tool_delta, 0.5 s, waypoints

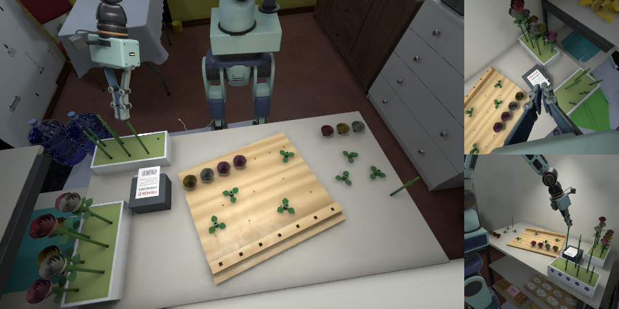R -323 425 413, -17 85 -49, -95 0 32, 4. Base. Camera 1524, -4 85 53, 100 5 0

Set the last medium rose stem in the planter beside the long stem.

R466527518500499500496 B500500500
